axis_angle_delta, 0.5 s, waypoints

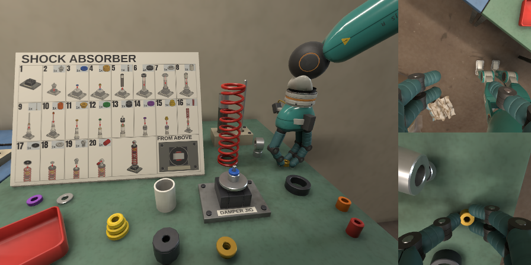R 358 -471 16, 0 0 -100, -38 -93 0, 9, tips 0 -13 145, 12 13 146, -12 12 146. L 319 301 311, 0 0 -100, 0 -100 0, 60, tips 0 39 145, 12 -38 146, -12 -38 146. Base. Head -38 25. Camera 181 -56 275, 72 -56 -42, -61 -79 0

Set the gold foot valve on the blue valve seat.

right position: -0.2 9.7 12.8; rotation: -0.33 -0.26 -0.91 0.5; gripper: 0.0; thumb: 0.0 1.2 -0.5; index: 0.0 -0.8 -0.3; middle: 0.0 -0.9 -0.3
left position: 0.0 0.0 0.0; gripper: 6.0; thumb: 0.0 0.0 0.0; index: 0.0 0.0 0.0; middle: 0.0 0.0 0.0
